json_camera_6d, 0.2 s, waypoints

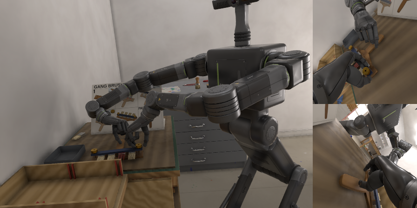R -153 172 1096, 32 93 -18, 90 -36 -25, 20, tips 15 23 124, 15 71 125, 6 43 74, -10 40 66, -21 39 60. L -75 175 994, 10 96 25, 97 -5 -23, 34, tips 16 -23 124, 24 -72 125, 6 -71 125, -10 -41 59, -21 -39 54. Base. Camera 473, -10 -96 -25
{"right": {"position": [-0.153, 0.172, 1.096], "rotation": [0.292, 0.078, 0.953, 0.900, -0.360, -0.246], "gripper": 0.020, "thumb": [0.015, 0.023, 0.124], "index": [0.015, 0.071, 0.125], "middle": [0.006, 0.043, 0.074], "ring": [-0.010, 0.040, 0.066], "little": [-0.021, 0.039, 0.060]}, "left": {"position": [-0.075, 0.175, 0.994], "rotation": [0.214, -0.264, 0.940, 0.971, -0.045, -0.234], "gripper": 0.034, "thumb": [0.016, -0.023, 0.124], "index": [0.024, -0.072, 0.125], "middle": [0.006, -0.071, 0.125], "ring": [-0.010, -0.041, 0.059], "little": [-0.021, -0.039, 0.054]}, "base": [0.000, 0.000, 0.000]}

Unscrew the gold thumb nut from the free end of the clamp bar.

{"right": {"position": [-0.152, 0.177, 1.098], "rotation": [0.294, 0.072, 0.953, 0.897, -0.365, -0.249], "gripper": 0.031, "thumb": [0.019, 0.012, 0.125], "index": [0.015, 0.072, 0.125], "middle": [0.006, 0.043, 0.074], "ring": [-0.011, 0.040, 0.066], "little": [-0.021, 0.039, 0.060]}, "left": {"position": [-0.076, 0.175, 0.994], "rotation": [0.548, -0.265, 0.793, 0.831, 0.059, -0.554], "gripper": 0.033, "thumb": [0.016, -0.023, 0.124], "index": [0.024, -0.071, 0.125], "middle": [0.006, -0.071, 0.125], "ring": [-0.010, -0.042, 0.063], "little": [-0.021, -0.039, 0.056]}, "base": [0.000, 0.000, 0.000]}
